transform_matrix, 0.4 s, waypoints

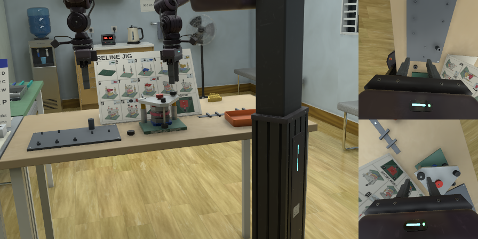R 366 -81 171, 0 -1 -100, -38 93 -1, 44. L 490 239 196, -1 -1 -100, 79 -62 0, 44. Base. Camera -602 1089 413, 61 -75 -26, -78 -62 -5
right matrix: -0.926 -0.378 0.002 0.366 -0.378 0.926 -0.006 -0.081 0.001 -0.006 -1.000 0.171; gripper: 0.044
left matrix: 0.615 0.788 -0.006 0.490 0.788 -0.615 -0.010 0.239 -0.012 0.001 -1.000 0.196; gripper: 0.044
base: 0.000 0.000 0.000

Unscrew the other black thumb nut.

right matrix: -0.964 -0.266 -0.002 0.366 -0.266 0.964 -0.005 -0.073 0.003 -0.005 -1.000 0.169
left matrix: 0.615 0.788 -0.006 0.490 0.788 -0.615 -0.008 0.238 -0.010 0.000 -1.000 0.196
